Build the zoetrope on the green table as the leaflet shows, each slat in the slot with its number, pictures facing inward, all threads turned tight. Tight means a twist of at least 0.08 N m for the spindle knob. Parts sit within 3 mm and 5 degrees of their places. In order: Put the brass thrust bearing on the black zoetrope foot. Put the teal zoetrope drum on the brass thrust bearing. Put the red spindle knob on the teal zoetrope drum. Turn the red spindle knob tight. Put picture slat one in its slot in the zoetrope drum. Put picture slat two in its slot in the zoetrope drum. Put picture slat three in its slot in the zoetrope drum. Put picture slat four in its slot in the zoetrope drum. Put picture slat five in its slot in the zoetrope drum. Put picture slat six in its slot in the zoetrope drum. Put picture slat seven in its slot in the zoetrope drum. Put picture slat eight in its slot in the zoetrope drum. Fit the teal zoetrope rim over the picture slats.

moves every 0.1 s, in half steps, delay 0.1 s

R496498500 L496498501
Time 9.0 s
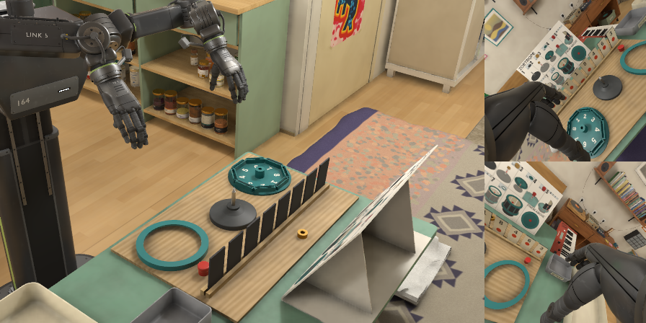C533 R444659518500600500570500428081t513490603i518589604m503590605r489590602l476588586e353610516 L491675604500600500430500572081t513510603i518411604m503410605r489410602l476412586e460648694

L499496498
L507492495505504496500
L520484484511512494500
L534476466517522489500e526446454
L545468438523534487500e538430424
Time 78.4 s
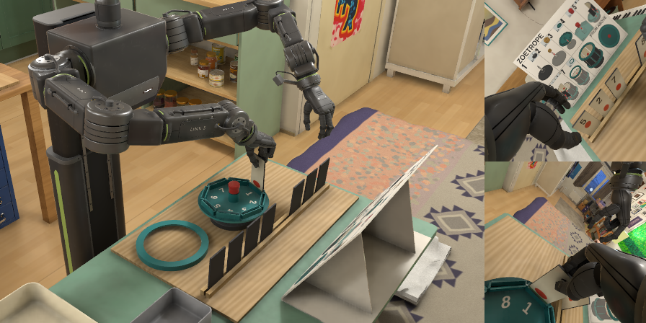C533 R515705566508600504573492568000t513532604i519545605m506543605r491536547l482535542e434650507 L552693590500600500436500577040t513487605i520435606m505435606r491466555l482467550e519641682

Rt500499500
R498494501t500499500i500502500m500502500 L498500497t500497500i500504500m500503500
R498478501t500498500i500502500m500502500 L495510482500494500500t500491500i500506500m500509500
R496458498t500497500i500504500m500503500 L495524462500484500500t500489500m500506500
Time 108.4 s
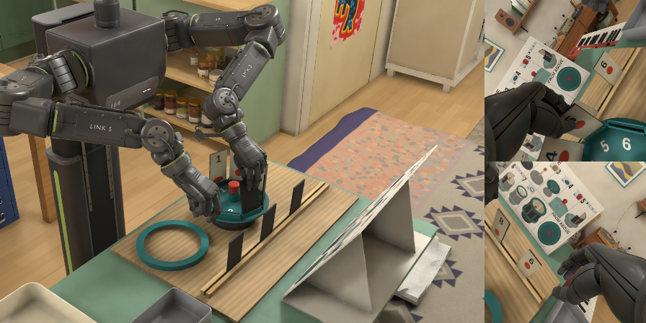C533 R485693494501600500594499466019t512524605i520555605m506555606r492534555l482533550e389634494 L510703539515599500439509578000t513468604i520457605m506456605r492464547l482465543e516634623

L511506509491500511500
L509506509494500509500
L506506505
hold
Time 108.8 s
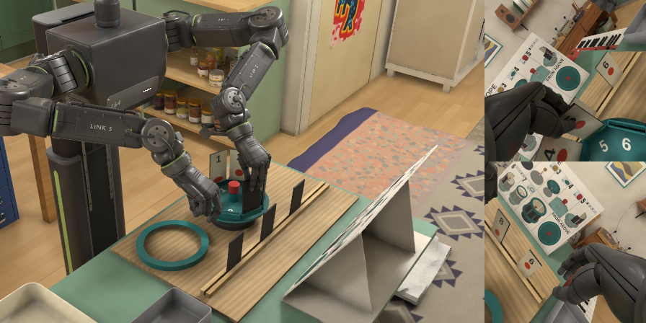C533 R485693494501600500594499466019t512524605i520555605m506555606r492534555l482533550e389634494 L511704539509600497438508578000t513468604i520457605m506456605r492464547l482465543e518636627

L502502503498500501500
L500500503t503485494i498508497
hold
hold
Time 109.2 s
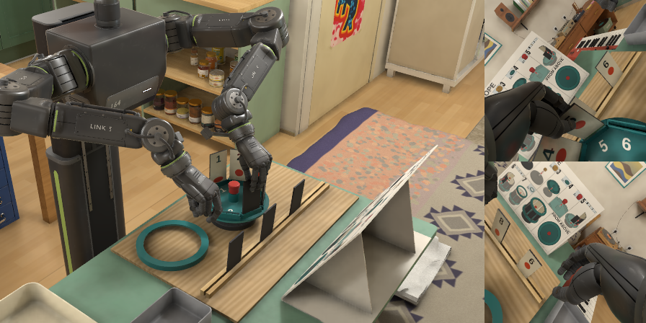C533 R485693494501600500594499466019t512524605i520555605m506555606r492534555l482533550e389634494 L512705539509600496438508578000t514468604i521457606m506456605r492464547l482465543e519637627

L505496507500490500500e497494495
L512494511500476500500e495490493
L521494522500458500500
L525496529500444500500
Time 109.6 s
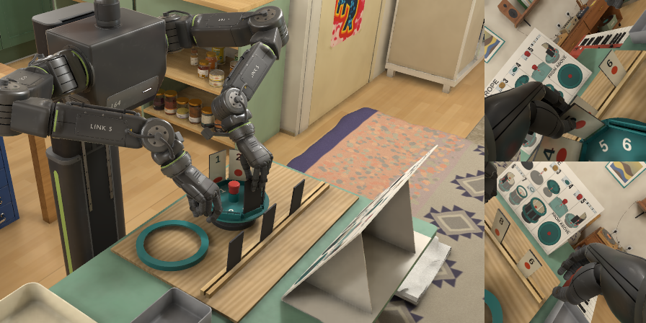C533 R485693494501600500594499466019t512524605i520555605m506555606r492534555l482533550e389634494 L513704541509600497431508572000t514468604i521457606m506456605r492464547l482465543e518636626

L526498538500434500500e484482474
L526498540500430500500e474462467
L524498544500428500500e465446461
L519498545502428499500e461446459
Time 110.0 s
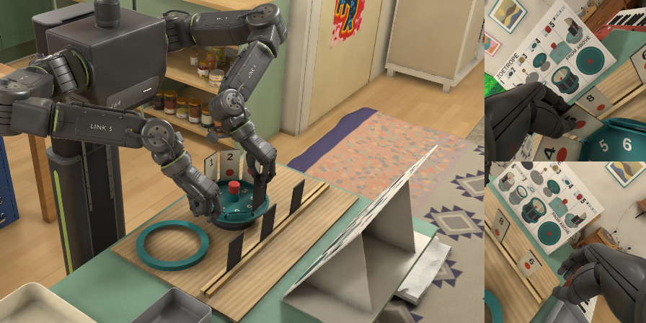C533 R485693494501600500594499466019t512524605i520555605m506555606r492534555l482533550e389634494 L517704546509600500410508543000t514468604i521457606m506456605r492464547l482465543e515631623

L512498541502438499500e462452460
L507500534502450499500e466462465
L504500524502468499500e476474476
Lt502488496i497506498m499506497
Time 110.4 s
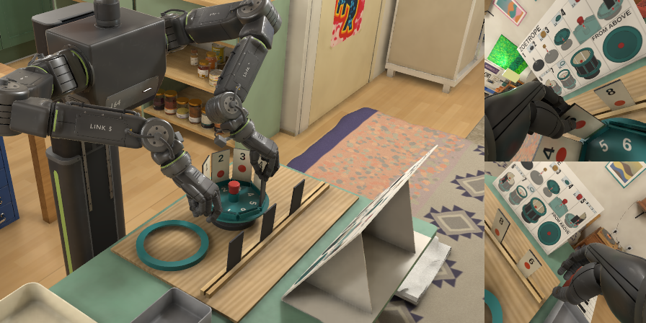C533 R485693494501600500594499466019t512524605i520555605m506555606r492534555l482533550e389634494 L519704552508600503401508515000t514468604i521457606m506456605r492464547l482465543e510625618

Lt500496499i499502499m499502499
Lt500501500i500499500m500499500
Lt500501500m500498500
R501500504500502500500 L498496504t500502500i500498500m500498500
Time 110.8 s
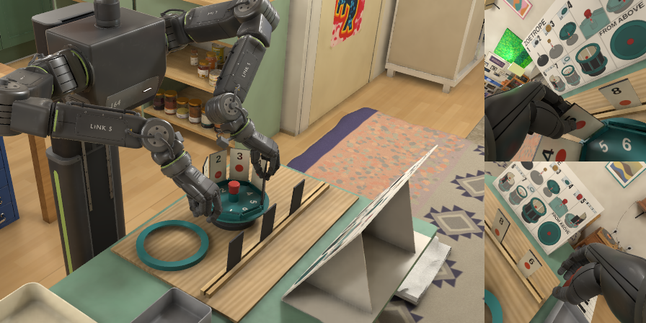C533 R485693494501600500594499466019t512524605i520555605m506555606r492534555l482533550e389634494 L519704552508600504401508512002t514470605i521455606m506455606r492464547l482465543e509624617

R514510510500508500500 L498480504t500502500i500498500m500498500
R534524520501514502500 L500458507t500505500i500493500m500493500r500501501l500500501e488466511
R565546533501528502500 L515432521498508501500t500507500i500491500m500491500r500503503l500501503e489442537
R586562542501536502500 L534418542498520501500t499504500m499493500r500501505l500501502e501434575
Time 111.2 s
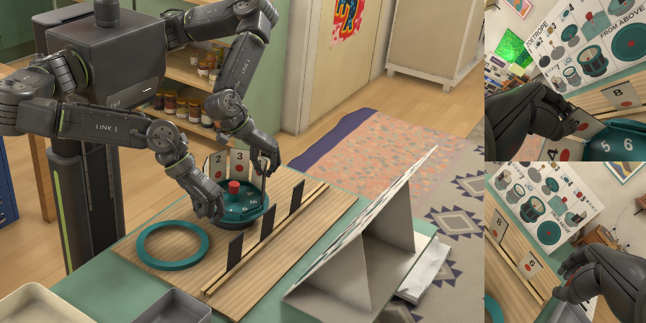C533 R487695495500600500592500462019t512524605i520555605m506555606r492534555l482533550e391634494 L519701552509600504401508512010t513473605i521451606m506450605r492465547l482465543e509622618

R587562544500538500500 L563434573498540504500i499496500r500501504l501502504e534460632
R575552540499532498500 L587462603499556508500l500500503e562506682
R550532529 L602488621500568510500r500499503e576562720
L608500632500574510500r500500503l500500501e562592730
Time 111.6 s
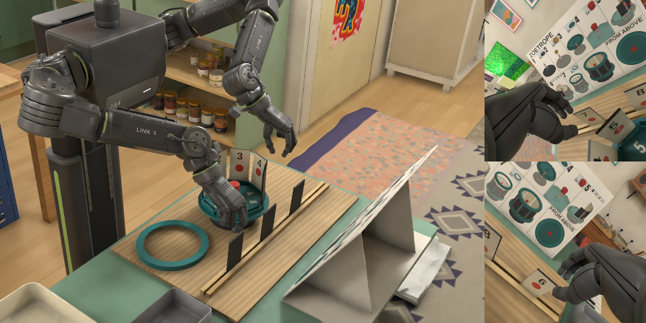C533 R500705501499600501584501445019t512524605i520555605m506555606r492534555l482533550e409635496 L529692563506600501406506533018t513476605i520446606m505445606r492466552l482467548e512615634

R507504507499504498500 L609504631499574508500l500500501e536606719
L604506627499570506500r500500502l501501502e509596687
L588504604501556504500e493570637
L564504577500542503500e488540584
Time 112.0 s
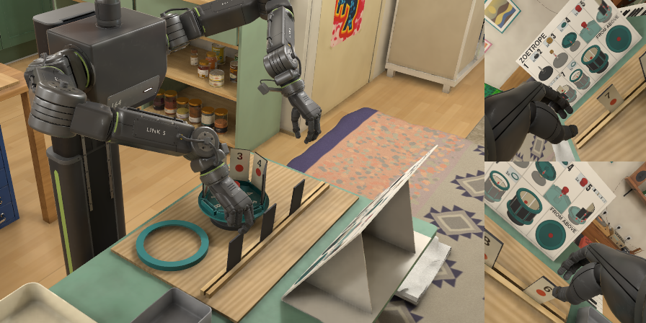C533 R502706502500600500582500443019t512524605i520555605m506555606r492534555l482533550e413636498 L547693585500600500428501569018t512476605i520446606m505445606r492466555l482467550e520632675

L538500544e491520543
L517500520500512500500
L505498507
hold
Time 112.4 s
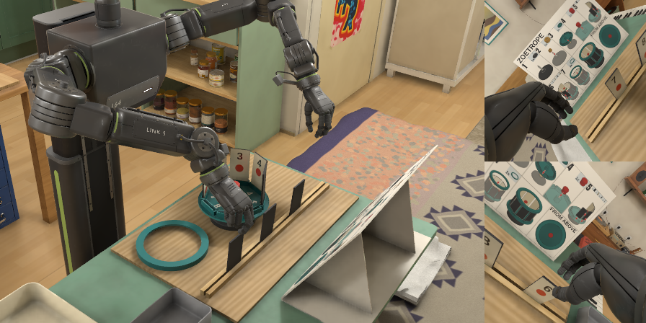C533 R502706502500600500582500443019t512524605i520555605m506555606r492534555l482533550e413636498 L552693590500600499435500576018t512476605i520446606m505445606r492466555l482467550e518634680

hold
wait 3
R496498498
R495500496 L494498499
hold
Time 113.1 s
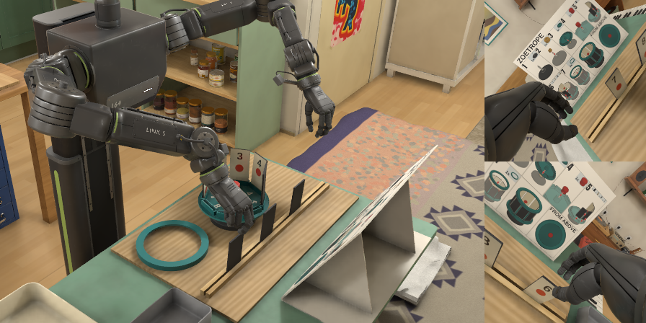C533 R502706502500600500582500443019t512524605i520555605m506555606r492534555l482533550e413636498 L552693590500600500435500576018t512476605i520446606m505445606r492466555l482467550e518634680

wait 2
L497500500
R498498501
hold
R500508500
R500532500498500501500
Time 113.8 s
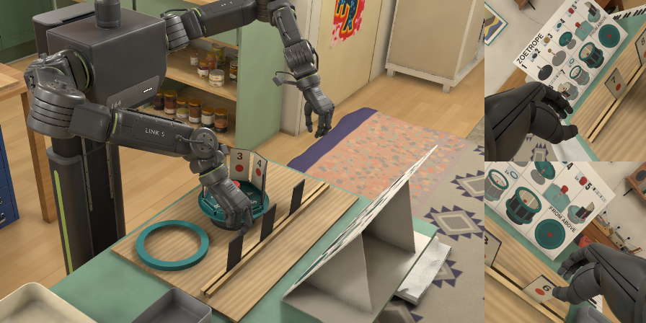C533 R502706501500600500582500443019t512524605i520555605m506555606r492534555l482533550e413636497 L552693590500600500435500576018t512476605i520446606m505445606r492466555l482467550e518634680

R501554502
R501568502
R498562501t500507500i500495500m500494500e521532502
R498542501e514518502
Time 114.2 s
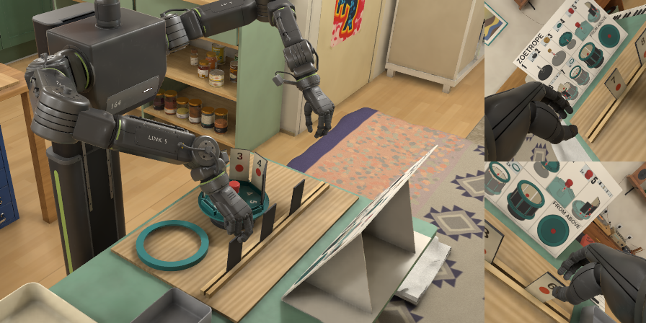C533 R503714501499600500582500443018t513524605i520555605m506555606r492534555l482533550e416641497 L552693590500600500435500576018t512476605i520446606m505445606r492466555l482467550e518634680

Rt500507500i500495500m500494500
Rt500507500i500494500m500494500
Rt500506500i500495500m500494500
Rt500506500i500494500m500494500
